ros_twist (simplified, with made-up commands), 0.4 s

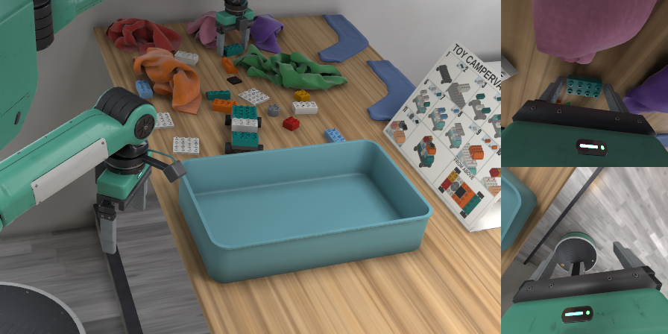R 505 -204 226, 0 0 -100, 0 -100 0, 110. L 364 918 15, 1 0 -100, 59 81 0, 80. Base. Camera 891 -1080 1025, -17 80 -57, 96 27 10

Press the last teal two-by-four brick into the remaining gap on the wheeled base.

right_twist: {linear: {x: 0.000, y: 0.000, z: 0.000}, angular: {x: 0.00, y: 0.00, z: 0.00}}
right_gripper: {position: 0.110}
left_twist: {linear: {x: 0.000, y: 0.000, z: 0.001}, angular: {x: -0.01, y: 0.00, z: 0.00}}
left_gripper: {position: 0.041}
cmd_vel: {linear: {x: 0.000, y: 0.000}, angular: {z: 0.000}}
